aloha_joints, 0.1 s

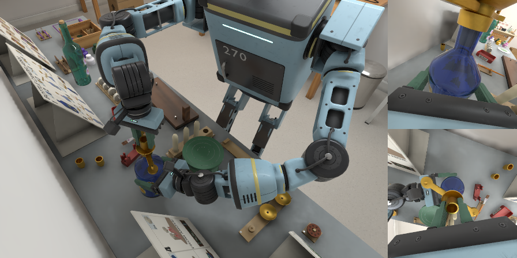R joints 112 15 -81 76 -93 98 43, 558 -55 235, -1 1 -100, 31 -95 -1, 26. L joints 85 22 -88 73 -37 28 95, 561 -60 91, 13 -93 -34, -99 -14 1, 89. Torso joints 434. Base. Camera 831 309 776, -54 -40 -74, -61 79 2
[1.486, 0.390, -1.532, 1.273, -0.642, 0.482, 1.660, 0.81, 1.953, 0.260, -1.413, 1.328, -1.623, 1.703, 0.750, 0.24, 0.434, 0.000, 0.000, 0.000]

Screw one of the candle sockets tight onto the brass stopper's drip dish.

[1.486, 0.391, -1.531, 1.272, -0.641, 0.483, 1.659, 0.72, 1.947, 0.253, -1.407, 1.323, -1.631, 1.709, 1.230, 0.00, 0.434, 0.000, 0.000, 0.000]
